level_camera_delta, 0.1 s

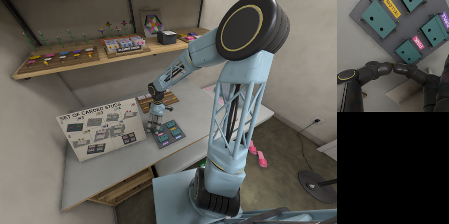R -71 649 525, -3 100 -7, -30 -8 -95, 0, tips 0 -14 157, 30 117 164, 0 10 159, -30 116 164. Base. Camera 1496, 0 72 69, 100 0 0

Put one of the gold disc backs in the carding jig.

R491502464498500500500t500501499i500503498m500500499r500500499 B500500500
